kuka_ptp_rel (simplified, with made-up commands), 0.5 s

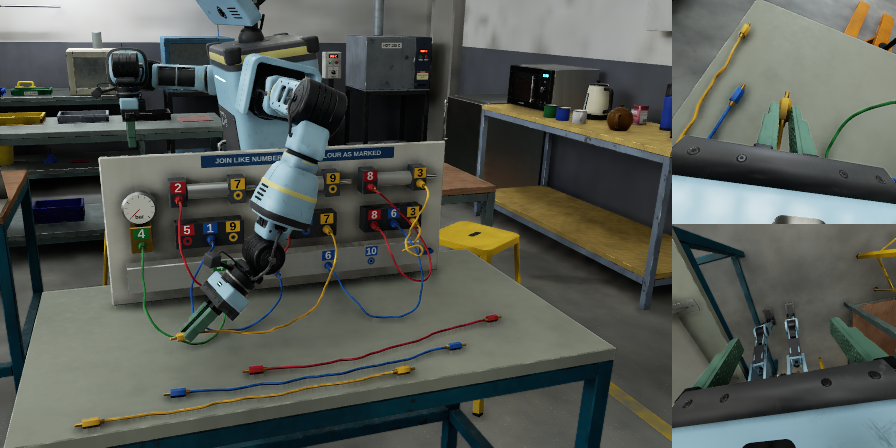R joints 97 35 -78 121 -85 100 -94, 345 -120 327, 0 0 -100, 0 -100 0, 110. L joints 21 99 -79 95 101 25 -2, 287 659 84, 75 12 -65, 16 -99 -1, 13. Torso joints 515. Base. Camera 395 1833 671, -31 -90 -30, -95 32 1

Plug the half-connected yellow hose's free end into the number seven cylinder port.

R: PTP_REL {A1 -0.12, A2 0.03, A3 -0.06, A4 -0.05, A5 -0.05, A6 -0.06, A7 -0.09}
L: PTP_REL {A1 -12.38, A2 10.98, A3 10.20, A4 -2.70, A5 -43.41, A6 11.18, A7 35.73}
L: GRIP(0.0)
